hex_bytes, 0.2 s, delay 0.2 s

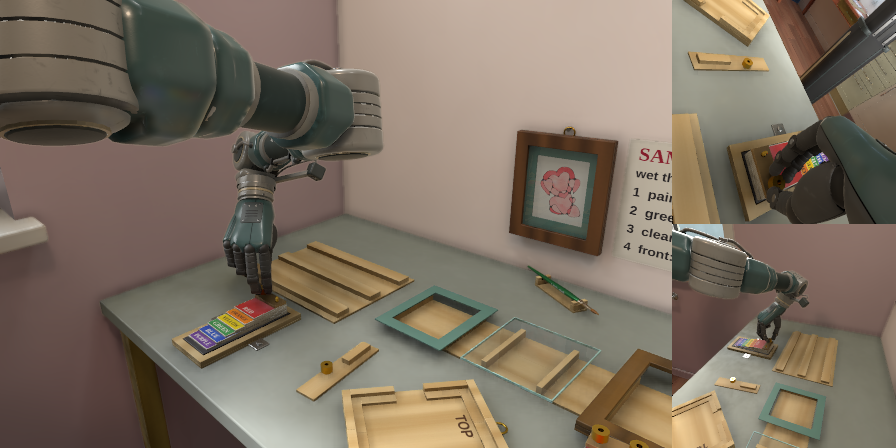R -136 394 782, -1 100 1, -6 1 -100, 10, tips 15 34 124, 24 58 125, 6 59 126, -10 41 59, -22 41 54. Base. Camera 449, -1 35 94, 100 4 0

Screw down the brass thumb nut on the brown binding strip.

8068037F37F1813CFEFFF800800800800800800800800800800800800800800800800800800
